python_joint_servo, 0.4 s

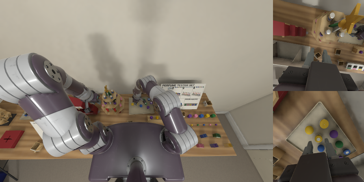R joints -26 60 36 64 0 20 -35, 437 -6 60, 0 0 -100, 87 -49 0, 43. L joints 27 -2 26 132 19 16 -44, 307 291 333, 17 -1 -98, 0 -100 1, 30. Torso joints 875. Base. Head 0 57. Camera 13 1 938, 54 0 -84, 0 -100 0
right.servo_j([-0.452, 1.051, 0.625, 1.114, -0.003, 0.350, -0.607])
right.gripper.move(0.043)
left.servo_j([0.465, -0.040, 0.460, 2.307, 0.327, 0.274, -0.774])
left.gripper.move(0.030)
torso.move(0.875)
base.move(0.000, 0.000, 0.000)
head.move(-0.001, 0.994)

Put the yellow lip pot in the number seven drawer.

right.servo_j([-0.452, 1.096, 0.613, 1.080, -0.004, 0.352, -0.615])
left.servo_j([0.465, -0.039, 0.460, 2.306, 0.326, 0.274, -0.773])
